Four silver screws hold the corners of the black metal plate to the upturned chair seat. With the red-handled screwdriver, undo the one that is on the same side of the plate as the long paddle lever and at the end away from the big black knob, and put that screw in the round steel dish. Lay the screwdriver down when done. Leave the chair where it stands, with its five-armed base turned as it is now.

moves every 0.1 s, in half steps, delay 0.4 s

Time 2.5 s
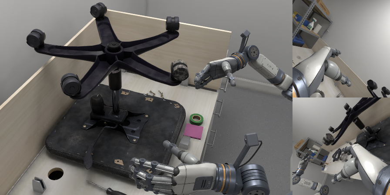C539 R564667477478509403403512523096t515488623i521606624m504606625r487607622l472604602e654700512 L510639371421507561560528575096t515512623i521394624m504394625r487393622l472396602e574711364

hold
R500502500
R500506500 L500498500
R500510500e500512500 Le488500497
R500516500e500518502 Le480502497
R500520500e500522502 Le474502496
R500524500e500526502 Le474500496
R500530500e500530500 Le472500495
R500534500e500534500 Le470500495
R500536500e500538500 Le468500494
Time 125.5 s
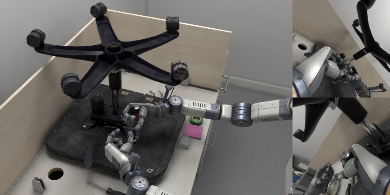C539 R489708467453500412412500547021t515497624i520531583m506534582r491530578l480532573e599712487 L488704450524500597597500476015t515474625i515432625m507457574r490460566l479461559e562713373

R500508500e500506500
R500508500e502508500
R500508500e502508500
R500508500t500501500e500510500
R500508500t500499500e500510500
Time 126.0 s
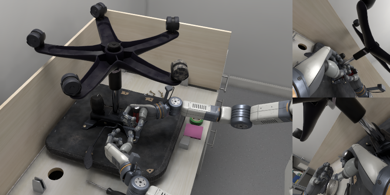C539 R489710467453500412412500547020t515497625i520531583m506534582r491530578l480532573e599714487 L488703450524500597597500476015t515474625i515432625m507457574r490460566l479461559e562714372

R500510500t499500500e500510500
R500510500t500501500e500510500
R500510500t500501500e500510500
R500510500e500510500
R500512500t500499500e500510500
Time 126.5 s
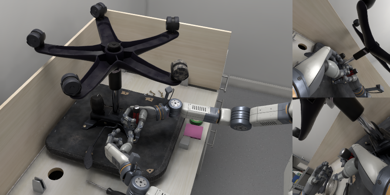C539 R489712467453500412412500547021t515497625i520531583m506534582r491530578l480532573e599717487 L488703450524500597597499476015t515474625i515432625m507457574r490460566l479461559e561716371

R500512500t500500499e500510500
R500510500t500500499e500510500
R500510500t500501500e500512500
R500510500t500500501e500512500
R500510500e500510500
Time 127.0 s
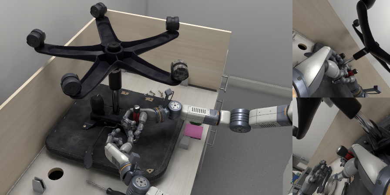C539 R489715467453500412412500547020t515497625i520531583m506534582r491530578l480532573e599719487 L488703450524500597597500476015t515474625i515432625m507457574r490460566l479461559e561718371

R500510500e500510500
R500512500e500510500
R500510500e500510500
R500510500e500510500
R500510500e500510500
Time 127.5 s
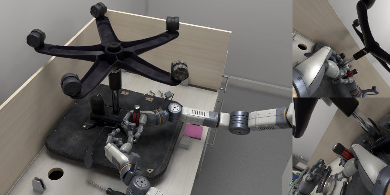C539 R489718467453500412412500547020t515498625i520531583m506534582r491530578l480532573e599723487 L488703450524500597597500476015t515474625i515432625m507457574r490460566l479461559e560720370

R500510500t500499499e500508500
R500508500t500500499e500508500
R500508500e500508500
R500506500t500498500e500508500
R500506500t500499500e500506500
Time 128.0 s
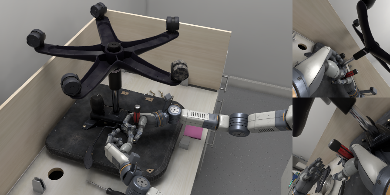C539 R489721467453500412412500547020t515498625i520531583m506534582r491530578l480532573e599725487 L488703450524500597597499476015t515474625i515432625m507457574r490460566l479461559e560721370

R500506500t500501500e500506500
R500506500e500506500
R500506500t500501500e500506500
R500504500e500504500
R500504500e500504500
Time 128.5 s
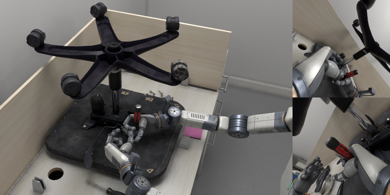C539 R489722467453500412412500547021t515496624i520531583m506534582r491530578l480532573e599727487 L488703450524500597597500476015t515474625i515432625m507457574r490460566l479461559e559723370

Re500502500
R500502500
hold
Rt500499500
Rt500500501
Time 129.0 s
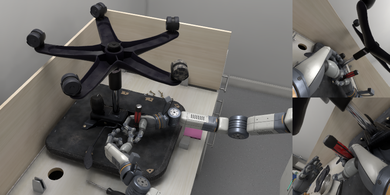C539 R489724467453500412412500547020t515498624i520531583m506534582r491530578l480532573e599728487 L488703450524500597597500476015t515474625i515432625m507457574r490460566l479461559e559723369

Rt500500501
Rt500501500
hold
Lt500503500i501498500m500501500r500501500l501501500
Rt500499500 Lt502506501m499500502r500500502l501500501
Rt500499500 Ll500500501
Lt501506500i501498500l500500501
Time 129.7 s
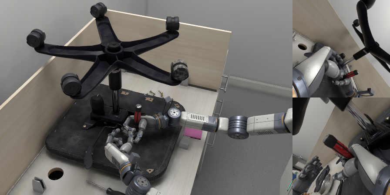C539 R489724467453500412412500547020t515497625i520531583m506534582r491530578l480532573e599728487 L488703450524500597597500476015t515474625i515432625m507457574r490460566l479461559e559724369

Lt500506500i501498500m499500502r499500502l500500501
Rt500501500 Lt499506500i501498500m500500502l500500501
Rt500501500 Lt499506500i501497500l500500501
Rt500499500 Lt499506500m500499502r499500502l500500501
Rt500499500 Lt499505499i501497500l500500501
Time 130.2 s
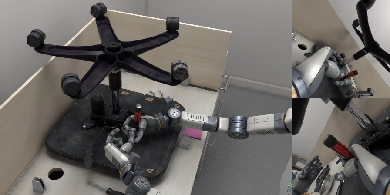C539 R489724467453500412412500547020t515497625i520531583m506534582r491530578l480532573e599728487 L488703450524500597597500476022t517481625i517430625m506457576r490460568l479461561e559724369

Rt500500499 Lt499505499i501497500m500499502l500500502
Rt500501500 Lt500504499i501497500m500499502r500500502
Li501497501
Rt500499500 Li501497500m500499502r500500502l500500502
Lt500501500i501497500m500499502
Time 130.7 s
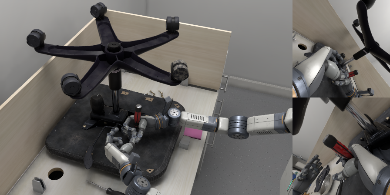C539 R489724467453500412412500547021t515497625i520531583m506534582r491530578l480532573e599728487 L488703450524500597597500476032t515489625i518426625m505456579r488461571l478461562e559724369

Rt500500499 Li501498500r500500502e495492488
Rt500501500 Li501497500m500499502l500500502e492484473
Li501497500r500499502e489478470
L500500500m500499502e490476473
Rt500499500 Li501498500m500499502r500499502l500500502e490474475
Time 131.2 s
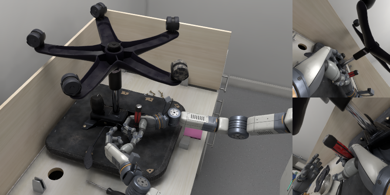C539 R489724467453500412412500547021t515497624i520531583m506534582r491530578l480532573e599728487 L489703451524500597597499476040t515493624i520421626m506455582r488461574l478461565e559723368

Rt500499500 L500500500i501498500e489472477
Li500498500m500499502r500499502e490474481
Rt500501500 Lr500499502l500500502e492476484
Rt500501500 Lm500499502e491474485
Rt500499500 Lm500499502r500499502e491474487
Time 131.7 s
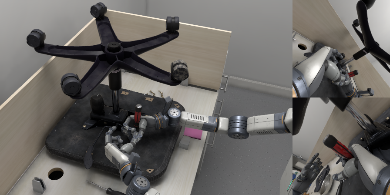C539 R489724467453500412412500547020t515497624i520531583m506534582r491530578l480532573e599728487 L488703451524500597597499476043t515494624i521417626m506453585r488460576l477461568e556716361

Rt499500500 Lr500499502l500499502e494480490
Rt499500500 Lm500499502
R500500500t500501500 Lr500499502
Lm500499502r500499502l500499502
Lm500499502
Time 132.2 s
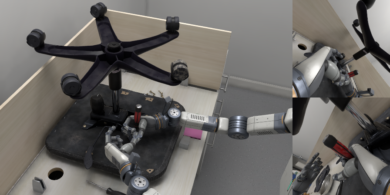C539 R489724467453500412412500547021t515497624i520531583m506534582r491530578l480532573e599728487 L488704450524500597597499476044t515494624i521416626m506452587r488458579l477461570e554710357

Rt500499500 Lr500499502
Rt500499500 Li500498500m500499502
Rt500500499 Lt500504501i500493501m499496506r500498503l500500502
Rt500501500 Lt500511501i500487501m497482524r500492520l501497513
Lt500516499i500482499m497467532r500472536l500481530
Rt500500501 Lt500514498i500488499m497455526r499447534l496454532
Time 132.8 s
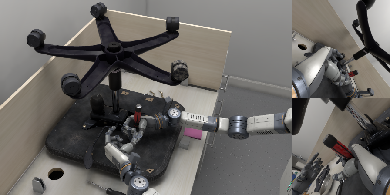C539 R489724467453500412412500547020t515497625i520531583m506534582r491530578l480532573e599728487 L488703451524500597597499476045t515494624i521416626m506450591r488457583l477460573e554710357

Rt500499500 Li500492498m501460512r499451520l492444517
Rt500500499 Lm502476502r500468504l495455499
Rt500501500 Lm502489499r500487499l499481495
Rt500499500 Lr500492498l501492496
Rt500499500 L502498509t500484501i500511501m500511500r500509499l501508504
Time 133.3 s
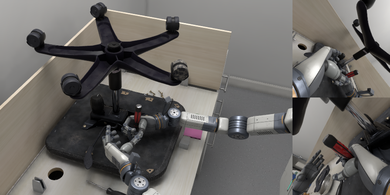C539 R489724467453500412412500547020t515498625i520531583m506534582r491530578l480532573e599728487 L488703451524500597597499476091t515510624i521397625m502411625r488418622l475429608e554710357

R498500500t501500500 L506498526r500510499l500508504
R497500497t500501500 L512496544500502502500t500486500i500513500m500512500r500511500l500509504
L515496557t500495500i500511500m500512500r500511500l500509503e497508536
R497500497t500499500 L516496562t500498500i500501500m500506500r500505500l500504501
Rt500499500 L517496564t500492500i500502500m500501500r500505500l500504501
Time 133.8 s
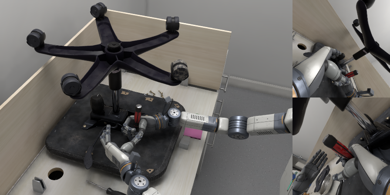C539 R489724467453500412412500547021t515497624i520531583m506534582r491530578l480532573e599728487 L489703452524500597597499476088t515504624i521401626m504400625r488402622l472401605e554710358

Rt500500499 L517494564t500496500i500504500m500503500r500502500l500502500
R498500500t500501500 L517496564t500497500i500503500m500502500
L515498563502500500500i500504500m500504500
L513500563t500496500i500501500m501500500
Rt500499500 L515500563t500499500i501500500
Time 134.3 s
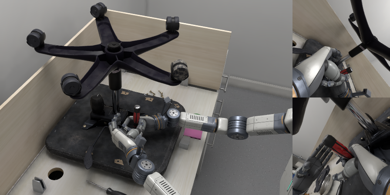C539 R488724466453500412412500547021t515497624i520531583m506534582r491530578l480532573e598728487 L494702469525500597597500475064t515491624i521412625m504411625r488414622l472412609e553710369

Rt500499500 L515498563t500501500i500501500m500501500
L513500557
Rt500501500 L509502546
Rt500501500 L505500530
Rt500499500 L504500524
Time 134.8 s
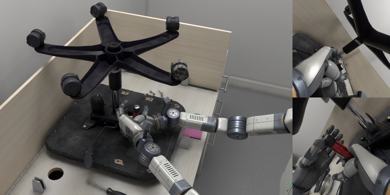C539 R488724466453500412412500547020t515497624i520531583m506534582r491530578l480532573e598728486 L498702486525499597597501475060t515489624i521415625m504414625r488415622l472413609e554709383

Rt500499500 L505500520
Rt499500500 L505500520
Rt500501500 L503500515
hold
Rt500499500
